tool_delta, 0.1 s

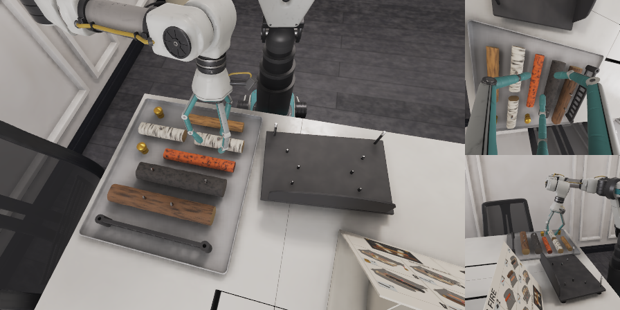R -84 557 333, -9 96 -25, -52 -26 -82, 59, tips 0 -36 200, 31 18 199, -31 18 199. Base. Camera 694, -6 89 46, 100 7 0

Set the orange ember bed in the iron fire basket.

R472517506497504480501t500500500i500500500m500500500 B500500500
